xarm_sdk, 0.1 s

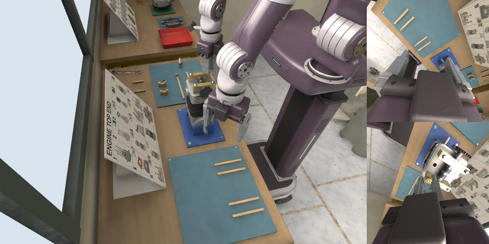R 356 -34 272, -1 0 -100, 76 66 -1, 20. L 398 269 282, 0 0 -100, 70 -72 0, 94. Base. Camera 587 657 787, -12 -65 -75, -98 21 -2
right.set_servo_cartesian([355.8, -34.3, 271.9, -179.6, -0.1, 130.9])
right.set_gripper_position(182)
left.set_servo_cartesian([398.3, 268.6, 282.3, 179.8, -0.1, 44.1])
left.set_gripper_position(850)
base.move(0.0, 0.0, 0.0)

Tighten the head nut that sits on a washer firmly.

right.set_servo_cartesian([355.9, -33.7, 271.2, -179.9, -0.5, 157.4])
left.set_servo_cartesian([398.4, 268.6, 282.3, 179.8, -0.1, 44.1])
base.move(-0.1, 0.0, 0.0)
